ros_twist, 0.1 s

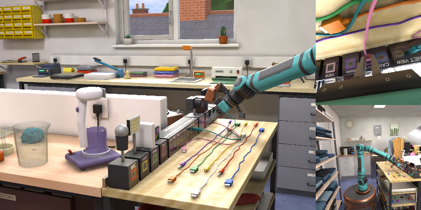R 711 -36 50, 67 24 -70, -34 94 0, 16. Base. Camera -344 1385 471, 68 -70 -19, -72 -69 -3

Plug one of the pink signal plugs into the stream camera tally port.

twist: {linear: {x: 0.044, y: 0.016, z: 0.003}, angular: {x: 0.00, y: 0.00, z: 0.00}}
gripper: {position: 0.000}
cmd_vel: {linear: {x: 0.000, y: 0.000}, angular: {z: 0.00}}
